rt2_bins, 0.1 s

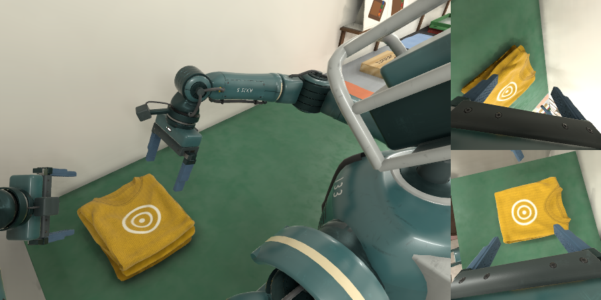R 462 188 181, 7 42 -90, 100 0 7, 110. L 521 388 165, 42 -59 -69, 54 -45 71, 110. Base. Camera -24 410 638, 61 -50 -62, -65 -76 -1

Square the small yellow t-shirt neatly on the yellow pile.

0 128 128 128 128 128 128 0 130 129 127 123 121 120 0 128 128 128
